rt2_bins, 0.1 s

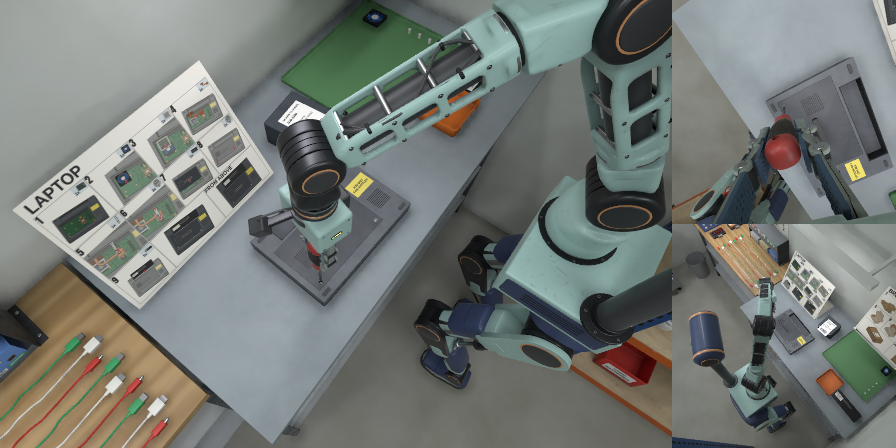R 377 359 193, 0 -1 -100, 97 -25 1, 31. Base. Camera 179 574 884, 27 -36 -89, -79 -61 0

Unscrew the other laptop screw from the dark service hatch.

0 128 128 128 127 128 172 254 128 128 128
